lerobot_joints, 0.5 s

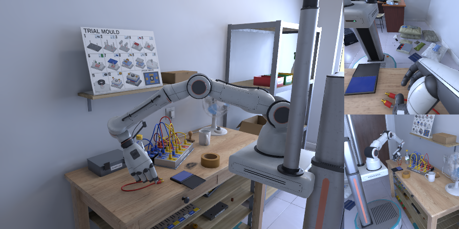R joints -38 66 57 -134 -109 104, 490 333 53, 1 -51 -86, -90 36 -22, 13, tips 24 42 155, 25 91 157, 9 61 105, -15 57 94, -30 56 85. Torso joints 554. Base. Camera -319 1084 641, 66 -71 -25, -74 -68 0
{"j1.pos": -37.8, "j2.pos": 65.9, "j3.pos": 57.5, "j4.pos": -134.5, "j5.pos": -109.3, "j6.pos": 104.0, "grip.pos": 9, "thumb_x.pos": 24.4, "thumb_y.pos": 42.4, "thumb_z.pos": 154.6, "index_x.pos": 24.7, "index_y.pos": 91.3, "index_z.pos": 156.9, "middle_x.pos": 8.7, "middle_y.pos": 61.3, "middle_z.pos": 105.2, "ring_x.pos": -14.5, "ring_y.pos": 57.4, "ring_z.pos": 93.8, "little_x.pos": -30.1, "little_y.pos": 55.6, "little_z.pos": 85.1, "t1.pos": 554.2, "forward.pos": 0.0, "left.pos": 0.0, "turn_left.pos": 0.0}

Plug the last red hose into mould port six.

{"j1.pos": -36.1, "j2.pos": 68.9, "j3.pos": 57.7, "j4.pos": -137.0, "j5.pos": -107.3, "j6.pos": 103.0, "grip.pos": 9, "thumb_x.pos": 24.4, "thumb_y.pos": 41.7, "thumb_z.pos": 154.3, "index_x.pos": 24.5, "index_y.pos": 90.9, "index_z.pos": 156.4, "middle_x.pos": 8.4, "middle_y.pos": 61.6, "middle_z.pos": 104.7, "ring_x.pos": -14.7, "ring_y.pos": 57.4, "ring_z.pos": 93.7, "little_x.pos": -30.1, "little_y.pos": 55.5, "little_z.pos": 85.4, "t1.pos": 554.3, "forward.pos": 0.0, "left.pos": 0.0, "turn_left.pos": 0.0}
